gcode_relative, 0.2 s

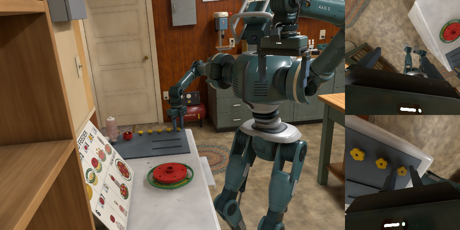R 187 -418 33, 0 -1 -100, -100 5 0, 36. L 435 318 444, 0 0 -100, 0 -100 0, 110. Base. Camera 1187 716 653, -61 -72 -34, -74 67 -8

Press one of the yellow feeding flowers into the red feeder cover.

T1 G91 G1 X0.0 Y0.0 Z0.0 A0.0 B0.0 C0.0 S1.9
